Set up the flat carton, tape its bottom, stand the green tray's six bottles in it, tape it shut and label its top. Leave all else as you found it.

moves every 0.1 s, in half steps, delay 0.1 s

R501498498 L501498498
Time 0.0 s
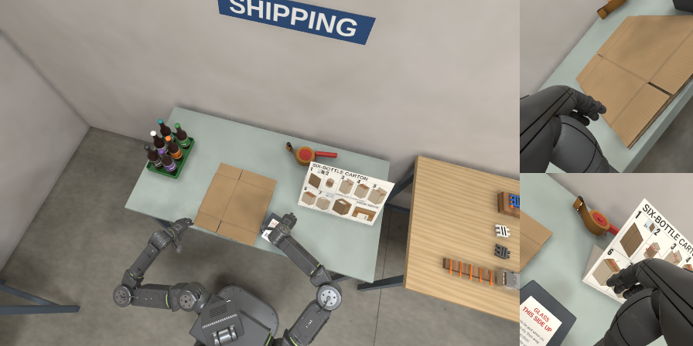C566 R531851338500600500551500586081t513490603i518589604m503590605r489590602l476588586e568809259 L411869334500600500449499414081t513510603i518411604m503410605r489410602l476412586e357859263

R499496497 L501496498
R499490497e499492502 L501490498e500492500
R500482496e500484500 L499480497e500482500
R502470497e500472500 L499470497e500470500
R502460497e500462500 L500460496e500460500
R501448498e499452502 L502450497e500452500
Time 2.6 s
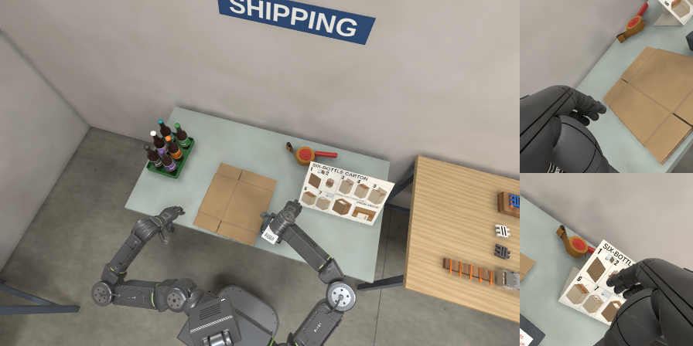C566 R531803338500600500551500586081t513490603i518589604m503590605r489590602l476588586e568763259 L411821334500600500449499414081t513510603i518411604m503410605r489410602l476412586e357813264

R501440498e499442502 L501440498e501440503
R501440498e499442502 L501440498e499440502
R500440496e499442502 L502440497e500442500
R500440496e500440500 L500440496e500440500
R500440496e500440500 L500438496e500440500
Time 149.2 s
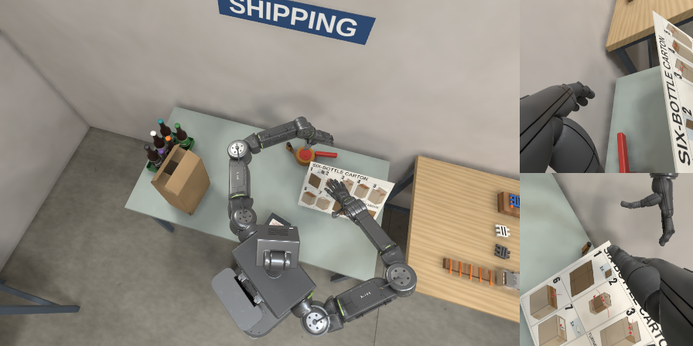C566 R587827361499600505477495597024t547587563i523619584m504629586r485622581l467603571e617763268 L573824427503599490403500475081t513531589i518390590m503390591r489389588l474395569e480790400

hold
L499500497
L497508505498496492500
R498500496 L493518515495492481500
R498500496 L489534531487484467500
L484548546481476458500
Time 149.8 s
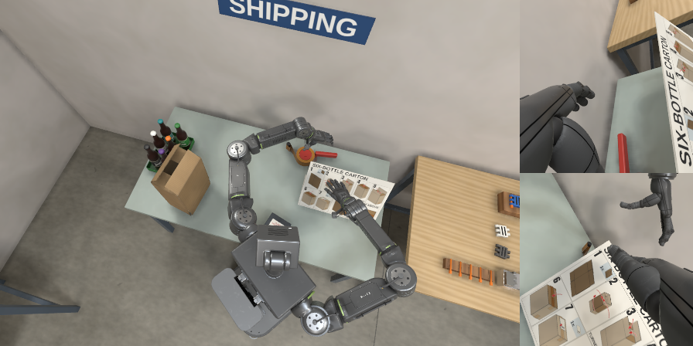C566 R587827361499600505477495597024t547587563i523619584m504629586r485622581l467603571e617763269 L573825428506599489404503473081t513531589i518390590m503390591r489389588l474395569e479791400

L479562558473470456500
L474574566470464456500
L472586570466460463500
L471596571463456473500
L470606569459456487500
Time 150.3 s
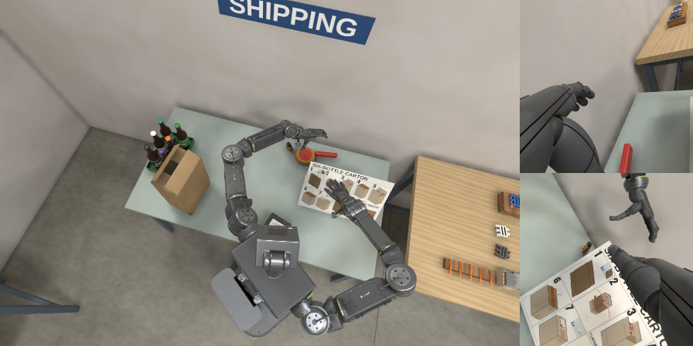C566 R587827361499600505477495597024t547587563i523619584m504629586r485622581l467603571e617763269 L570837438535591477414522454081t513531589i518390590m503390590r489389588l474395569e472798398

L474612563456456499500
L476616556457458516500
L479616546462460528500
L485610533470462542500e587510499
L490602524479464550500e594502498
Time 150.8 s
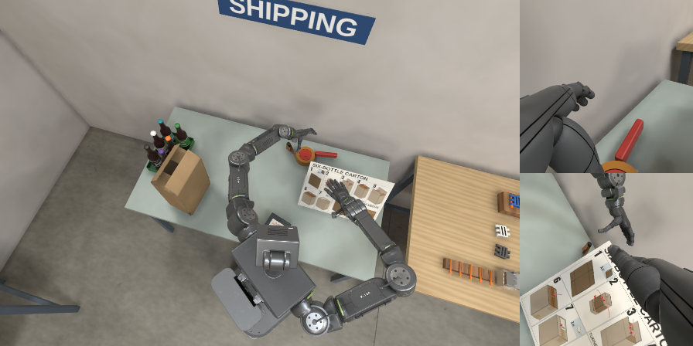C566 R587827361499600505477495597024t547587563i523619584m504629586r485622581l467603571e617763269 L565857450544582464431505428081t513531589i518390590m503390590r489389588l474395569e480807396

L496590514492468556500e593494497
L499580509504472559500
L508568502522478557500
L513556498536484552500
L523542493549496543500
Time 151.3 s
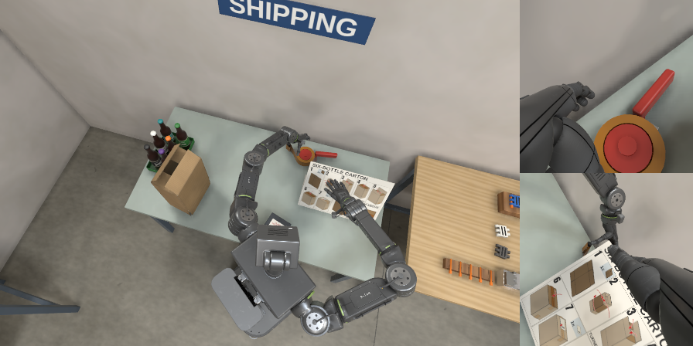C566 R587827361499600505477495597024t547587563i523619584m504629586r485622581l467603571e617763268 L564876454522591465450479416081t513531589i518390590m503390590r489389588l474395569e495808396

L528528489553506532500
L530516485550514521500
L525508485539518512500
L517502487526514507500
hold
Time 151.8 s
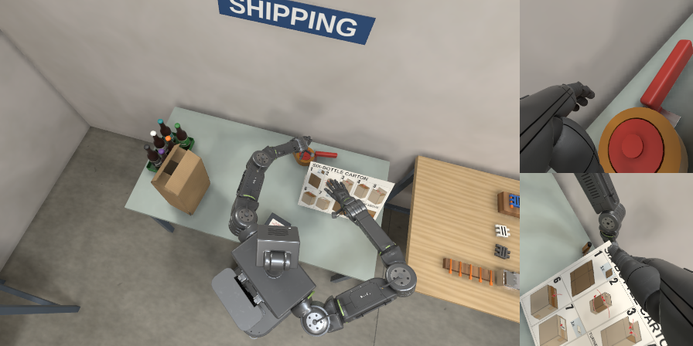C566 R587827361499600505477495597024t547587563i523619584m504629586r485622581l467603571e617763269 L567883454501600494452495412081t513531589i518390590m503390590r489389588l474395569e500806396

hold
hold
hold
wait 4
L497496498
hold
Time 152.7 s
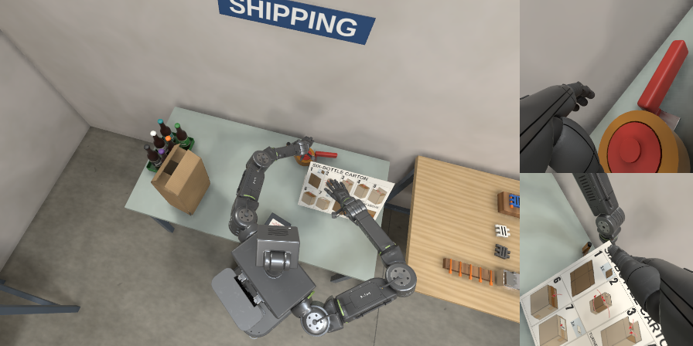C566 R587827361499600505477495597024t547587563i523619584m504629586r485622581l467603571e617763269 L569883453500600500449500414081t513531589i518390590m503390590r489389588l474395569e500806396

hold
hold
L499498497
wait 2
L500510496
L500524496
L500544496500502500500
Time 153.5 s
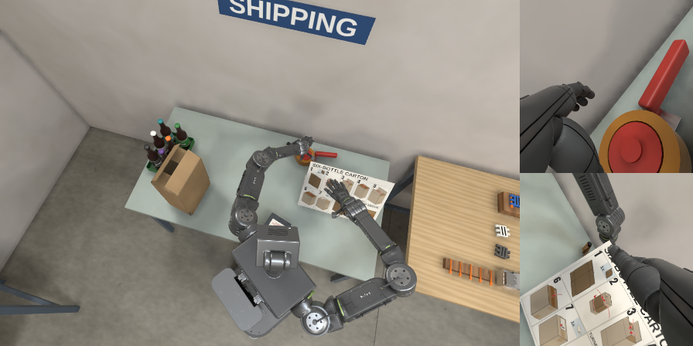C566 R587827361499600505477495597024t547587563i523619584m504629586r485622581l467603571e617763269 L568883454500600500449500414081t513531589i518390590m503390590r489389588l474395569e500806396

L500556496
L502556497
L500550496
L500538496
L498526496
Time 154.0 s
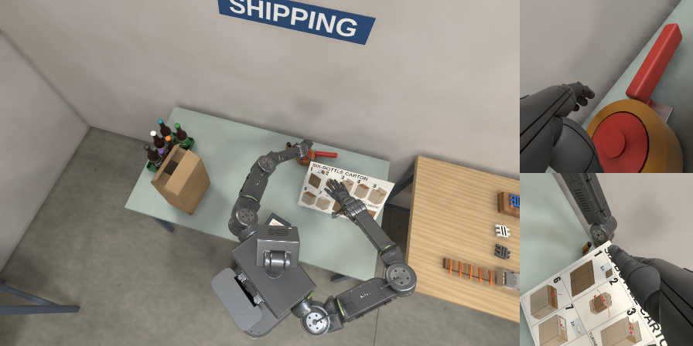C566 R587827361499600505477495597024t547587563i523619584m504629586r485622581l467603571e617763269 L569893454500600499448499415081t513531589i518390590m503390590r489389588l474395569e506813392

L499516495
hold
hold
L498498496
hold
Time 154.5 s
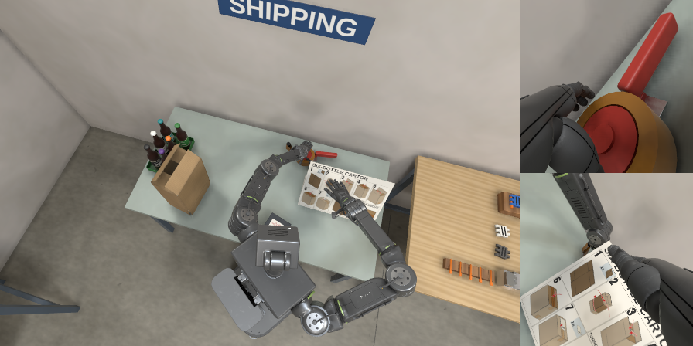C566 R587827361499600505477495597024t547587563i523619584m504629586r485622581l467603571e617763269 L569897454500600500448500415081t513531589i518390590m503390590r489389588l474395569e509816389

hold
Lt500497503i500503503m500503503r500503502l501503503
Lt500492507i500509507m500508507r500509507l502507508
Lt500489509i500513510m500511509r500512509l502509510
Lt500490506i500513509m500512508r500512508l501508508
Lt500498502i500512508m500512508r500511507l501510508
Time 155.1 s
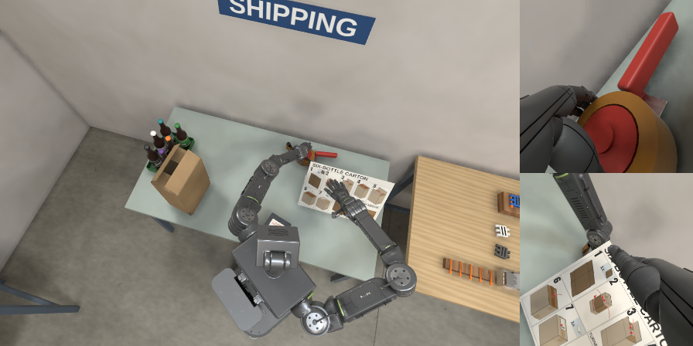C566 R587827361499600505477495597024t547587563i523619584m504629586r485622581l467603571e617763269 L569897454500600500448500415081t513526595i518397596m503396597r489397594l476401576e509816389

Lt500500499i500504501m500499499r500503502l500503502
Lm500496497
Lt500498499i500501499l500498499
Lt499492504i500506503m500504502r500504503l500504503
Lt500493504r500505503
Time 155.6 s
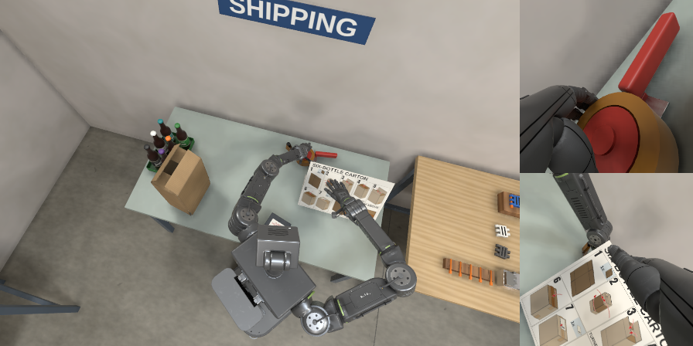C566 R587827361499600505477495597024t547587563i523619584m504629586r485622581l467603571e617763269 L569897454500600500448500415081t512523596i518402598m503399599r489404599l476406582e509816389

Lt501495503
Li500507503
Li499508504m500503501
L499496495t501496501i499509504m500504501r500502501
L496492495t501496501
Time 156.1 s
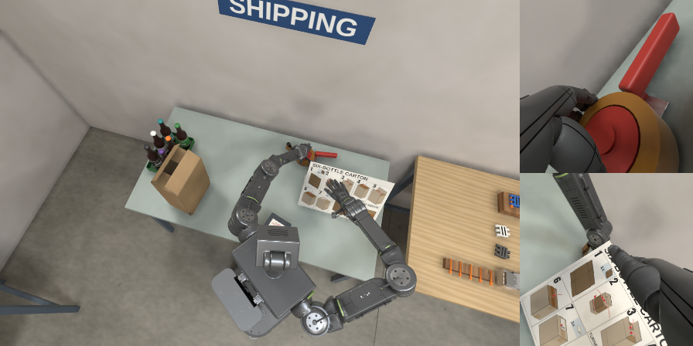C566 R587827361499600505477495597024t547587563i523619584m504629586r485622581l467603571e617763269 L569897454500600500448500415081t512519599i518401599m503403601r489408602l476411585e509816389

L487484494500500500500t501496502i499511504r501504501
L455478489t499495502m500505501e437466535
L420472485
L384474479t497491503i499510504
L359478474
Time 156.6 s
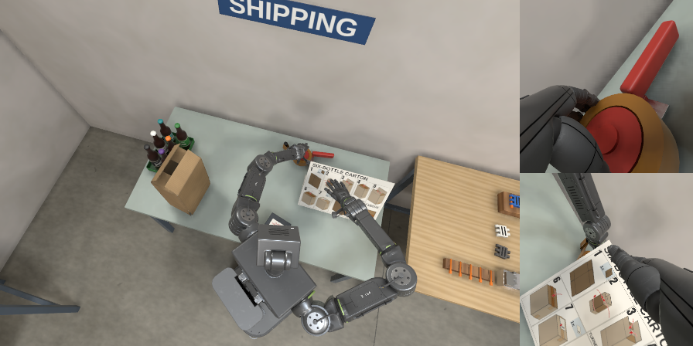C566 R587828361499600505477495597024t547587563i523619584m504629586r485622581l467603571e617763269 L562895453500600501448500415081t514519599i518403600m503404602r489410602l476411585e501812393

L349482472498502499500t497490503i499511504m501505501r500503501
L346488473498504499500t497490503i499513504m501507501r501504501
L346492473498508499500t497489503i499514505m501507502r501505501
L346494473498514499500
L343494473500526500500t497487504i499514505m501508502
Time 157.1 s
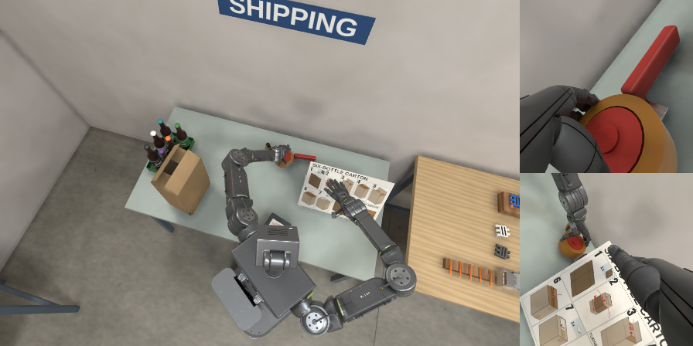C566 R587827361499600505477495597024t547587563i523619584m504629586r485622581l467603571e617763268 L537893449500600501446501416081t514518599i518403600m503404601r489409602l476411585e473805397

L349494475500536500500
L378494478500538500500t497485504i499515505m500509501e440454492
L416498480498534499500t497483505i499516505
L449498483498530499500
L460494492501526498500t498481505m501509502r501506502
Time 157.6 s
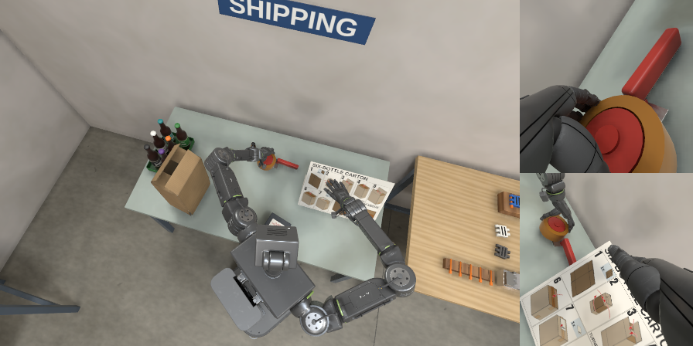C566 R587827361499600505477495597024t547587563i523619584m504629586r485622581l467603571e617763268 L511893445500600500429500429081t513519599i518403600m503404602r489409602l476411585e456796394

L462490498503524499500t498479505i498516505r501504502
L455488497503530499500
L450494491499544502500t499477506i498517505m500510502r501507502
L450498486496556502500i499519506m500511502r501508502
L452500487498562503500t499476506
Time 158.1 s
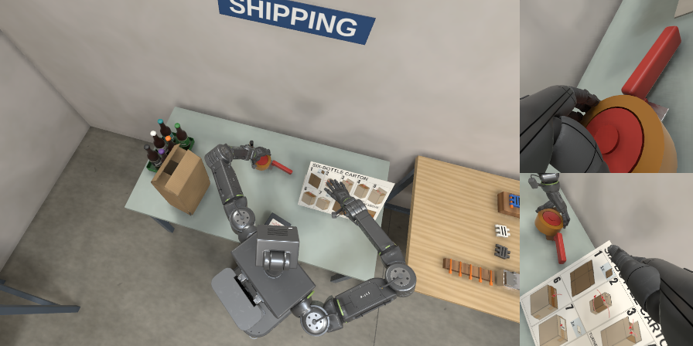C566 R587827361499600505477495597024t547587563i523619584m504629586r485622581l467603571e617763268 L505893445501600502418502443081t513518600i518403600m503404602r489409602l476411585e457791395

L464498490498566503500t499474506m501511502e516520505
L476496493499566502500e520528505
L485494493499568502500t499472506i498520505m501512502e528534508
L491496495500566500500t499471506e532540505
L496496495500566500500t499470506i498521505r501508502e538548507
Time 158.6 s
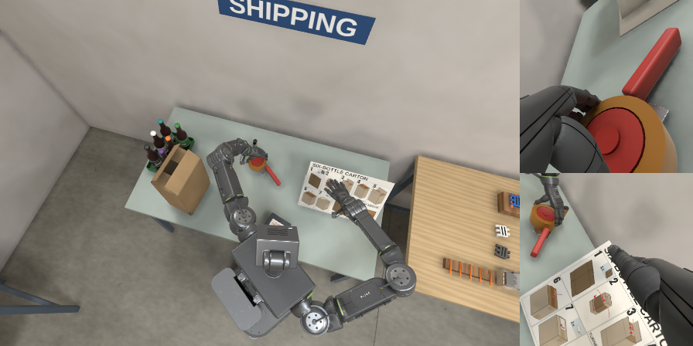C566 R587827361499600505477495597024t547587563i523619584m504629586r485622581l467603571e617763268 L498893444500600500402500482081t513519599i518404600m503405602r489410602l476411585e459794395

L498500496500566500500t499468506m500513501
L498506496500562500500
L498514496500556500500
L499516495500542500500
L501516494500526500500
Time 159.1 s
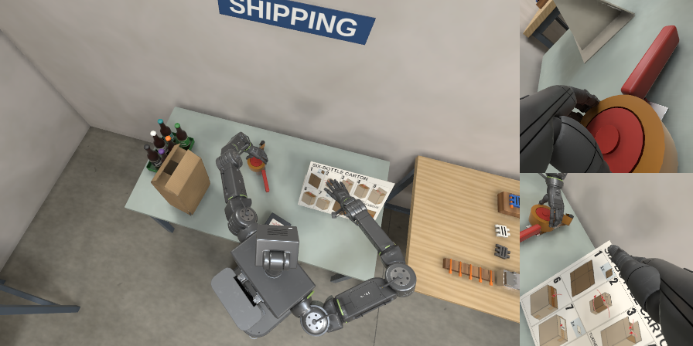C566 R587827361499600505477495597024t547587563i523619584m504629586r485622581l467603571e617763268 L497894444500600500403500525081t514518600i518404600m503405602r489410603l476411585e468803396

L501510494t497469506i499522506m501514502r502509502
L500506496
Lt495470505
hold
hold
